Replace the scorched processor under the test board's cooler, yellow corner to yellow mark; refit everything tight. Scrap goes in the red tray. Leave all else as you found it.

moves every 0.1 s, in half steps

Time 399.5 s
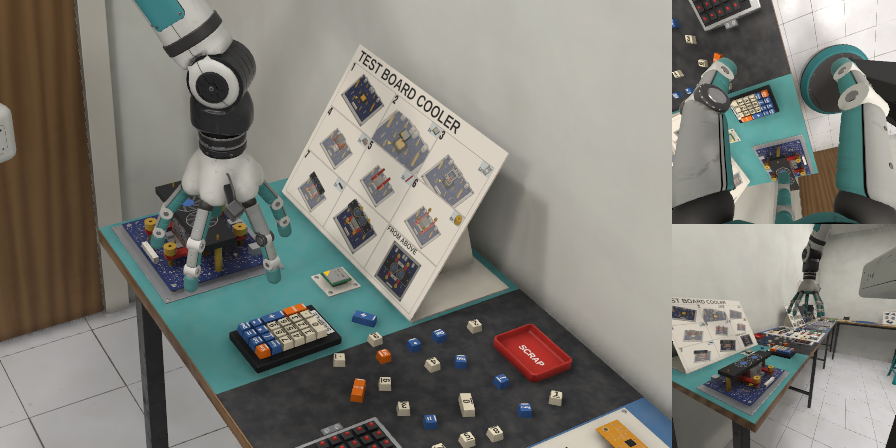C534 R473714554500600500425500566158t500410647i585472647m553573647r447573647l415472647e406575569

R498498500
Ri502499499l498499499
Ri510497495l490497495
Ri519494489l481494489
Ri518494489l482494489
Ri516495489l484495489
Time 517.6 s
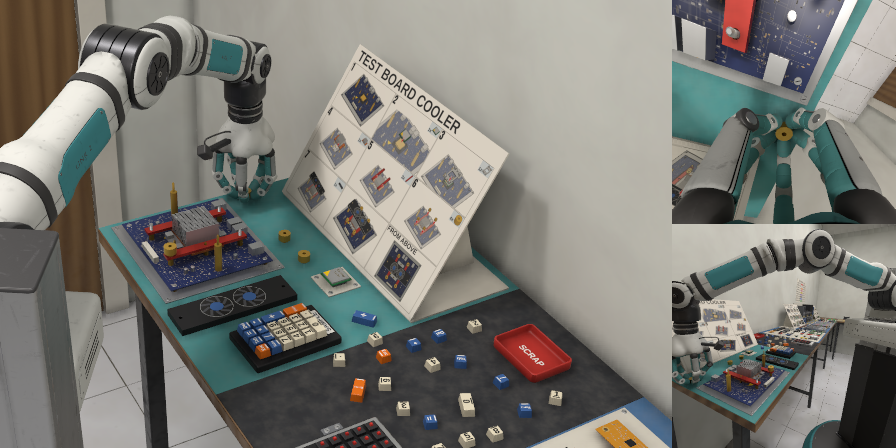C534 R471767674500600500508500600019t500482647i517494646m510514647r490514647l483495647e438665585

R500498498t500495500i505499500m504505500r496505500l494498500
R500494498t500490500i509497501m507509500r494508500l491497500
R500482498m505507500r495507500
R499466496500502500500t500495500i505499501
R496446489500514500500m501501500r499502500
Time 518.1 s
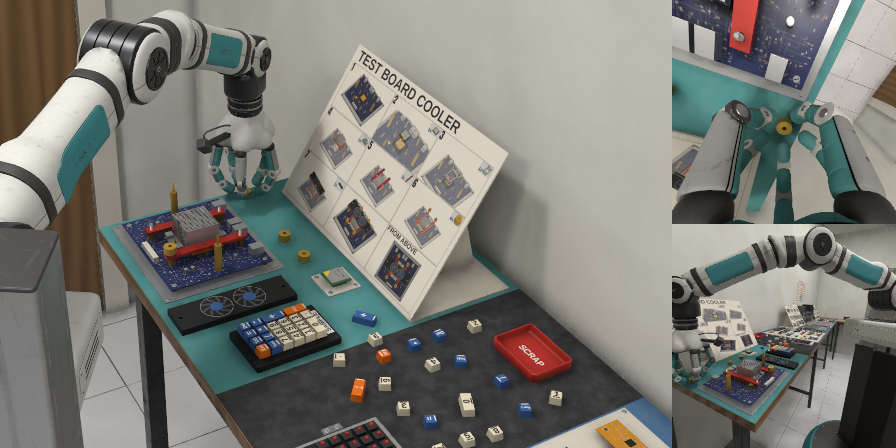C534 R471762673500600500510500600038t500473646i525492647m516522647r484521646l475492646e437663585

R489430478502532498500
R479430457504560497500
R471442439505586497500
R469456429508598498500
R467466427508600498500
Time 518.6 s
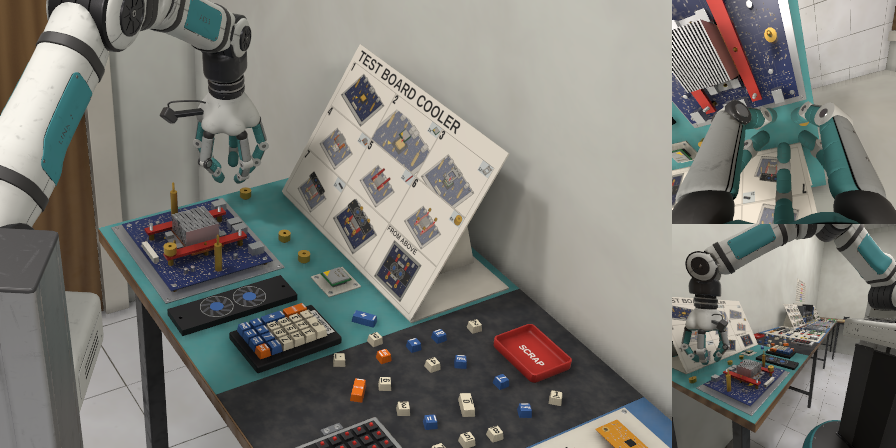C534 R466748662503600504563495577038t500473646i526492647m516522647r484522646l474492646e432639574

R467474427508600500500
R467480429508600500500
R467484431511600502500
R470486433511598504500
R470490433511596504500
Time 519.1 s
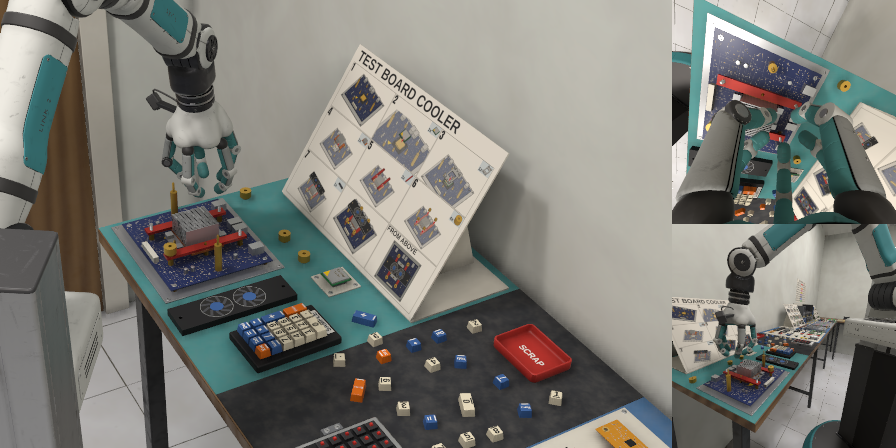C534 R457743644507599509600493497038t500473646i526492647m516522647r484522646l474492646e426622560

R470494433513594503500
R470498433513594505500
R470500435514592507500
R473506436514590507500
R473514438514588507500
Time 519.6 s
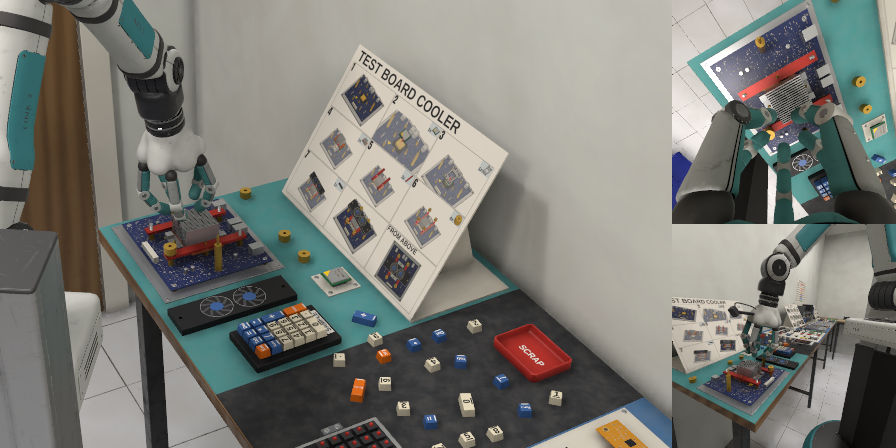C534 R449743626511598513563503422038t500473646i526492647m516522647r484522646l474492646e420612547

R474526444514580507500
R480542455511564506500
R487554468507544505500
R494550483
R499538494502506502500
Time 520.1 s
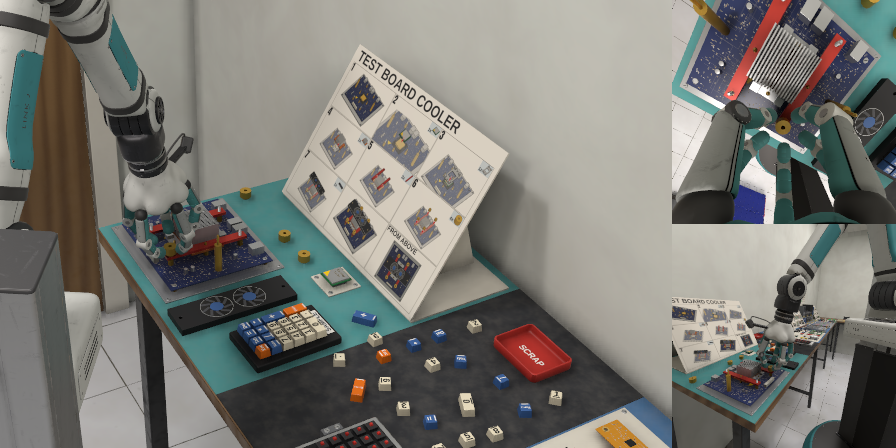C534 R445755617514598515518513402038t500473646i526492647m516522647r484522646l474492646e419612547

R500524500
R500514498500500500500
hold
R502500498
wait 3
Ri498500500m499499500r501499500l501500500
Rt500504500i495501500m497496500r503497500l504501500
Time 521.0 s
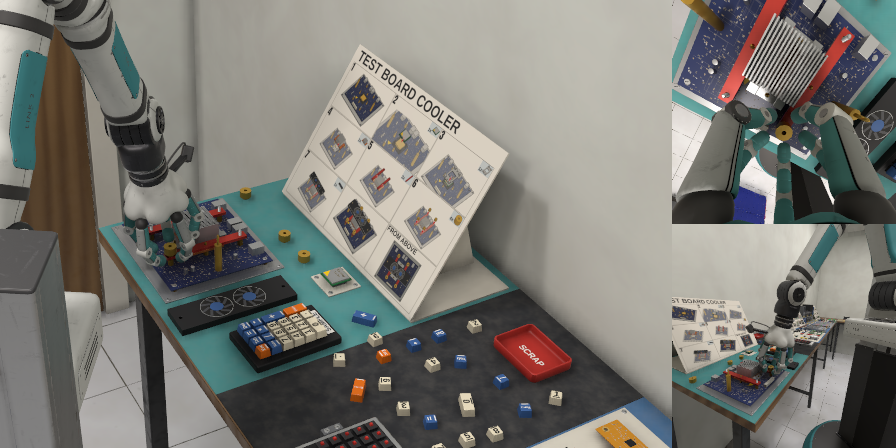C534 R445758617514598515517513402038t500473646i526492647m516522647r484522646l474492646e420614550

R502498500500498500500r503496500
Rt500504500i495502500m497496500r503496500l505501500
Rt500504500i495502500m497496500r503496500l505501500
Rt500504500i495502500m497496500r503496500l505502500
R500498498500498500500t500504500i494502500m497496500r503496500l505502500
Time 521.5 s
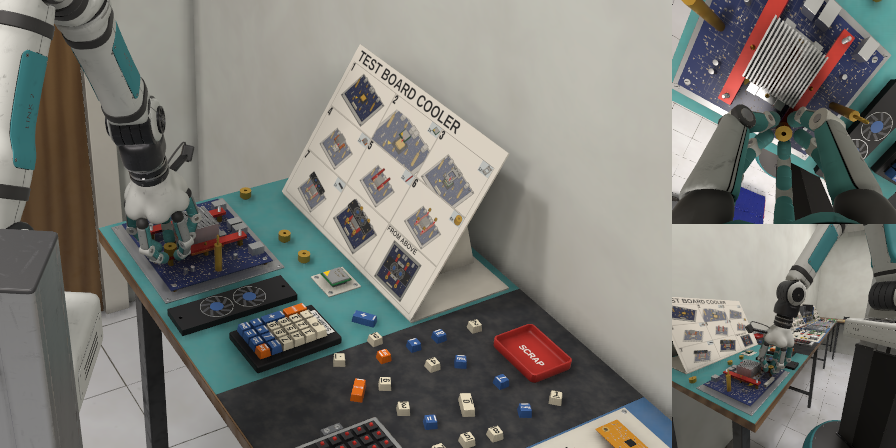C534 R445758617514598515518513403026t500478646i519494647m512517647r488517647l480493647e420614550

Rt500504501i494502500m497495500r503496500l505502500
R500498498500498500500t500504500i496501499m497495500r503496500l505502500
R500500498500494498500t500505500i499500499m496495500r500499500l501500500
R500500498497478496500t500502499i495501497m498497498r502497498l503501498
R500500498494458493500t500506497i488504494m494492494r506492495l510503495
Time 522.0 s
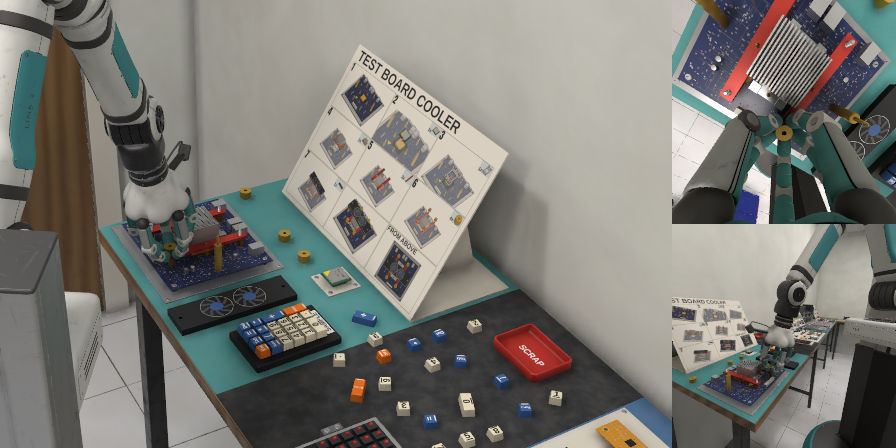C534 R445758617514598515526511404017t500483647i517495648m510513648r490514647l484494647e420614550

R502500498490430490500t500511494i481506490m490486489r510486491l516506491
R500500498487408486500t500513492i478507487m488483487r512484488l519507488
R500498498487398484500
R500498498487396484500t500512493i479505487l517508489
R502498498484396483500t500511494i479504488
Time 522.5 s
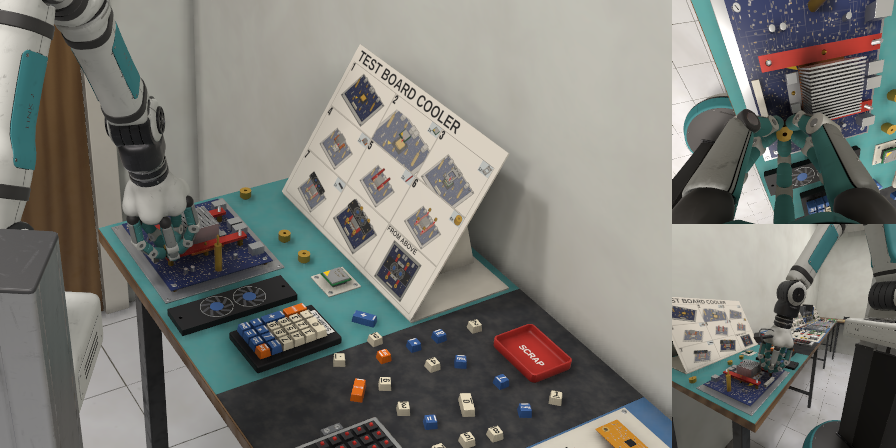C534 R445758617513598516588496452015t500485646i515497647m509513647r491513647l486495646e420614550

R501498496484398483500
R501498496487398484500
R502498498487396484500
R502498498486396482500
R502498498484396483500i479503488m490482487l516509490
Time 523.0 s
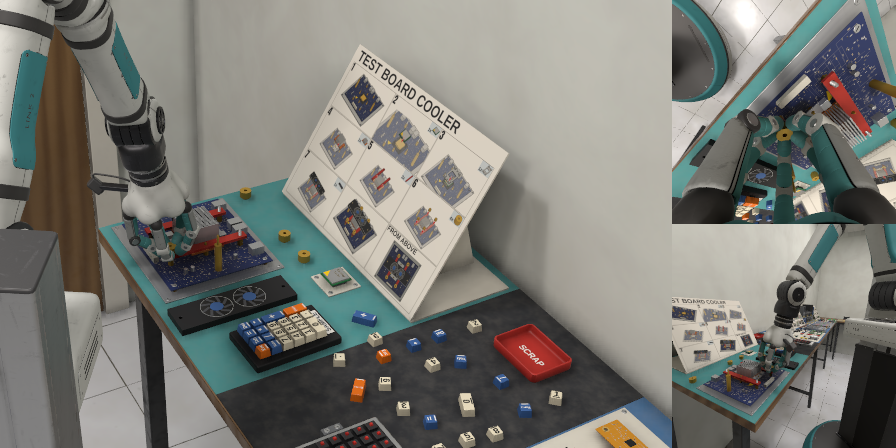C534 R444758617513598516588481544015t500485645i515497647m508513647r491513647l485495646e420614550

R502498498484396483500
R502498498486396482500
R502498498486396482500t500510495i480502489m489481487l518509489
R502498498486396482500
R502498498486396482500
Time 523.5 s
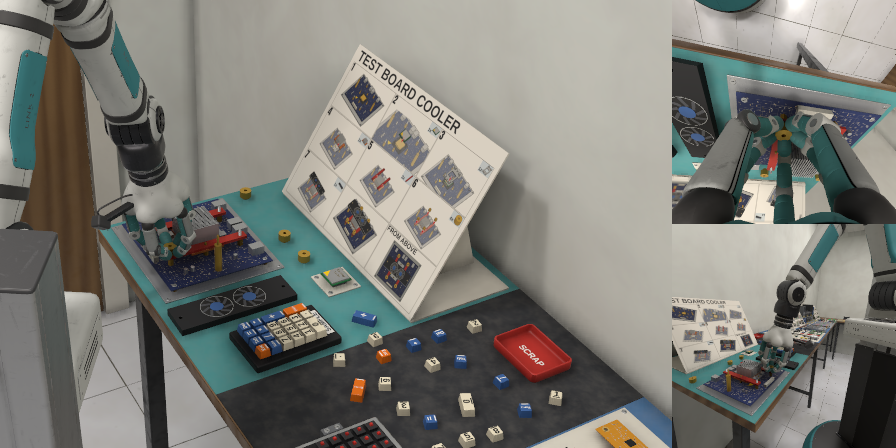C534 R444758617513598515520482596015t500485645i514497646m508513647r491514647l484495647e420614550

R504498497486398482500t500510495i481502490m490481487r513483487l519509487
R502498498486398482500
R502498500486396482500
R502498500486396482500
R502498500486396482500
